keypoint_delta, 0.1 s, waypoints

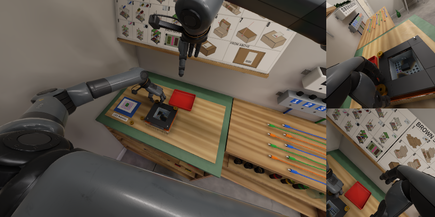R 77 260 377, 0 100 0, 28 0 96, 96, tips 17 -13 122, 29 106 123, 6 107 125, -18 107 121. L -41 608 468, 0 100 0, -99 0 11, 35, tips 17 -21 124, 26 -73 125, 6 -73 125, -13 -40 67. Base. Head 16 56. Camera 714, 0 83 56, 100 0 0

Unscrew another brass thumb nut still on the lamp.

R500500500 L498499502521501528483499468t500499499i500500500m500500500r500499499 B500500501 E504499
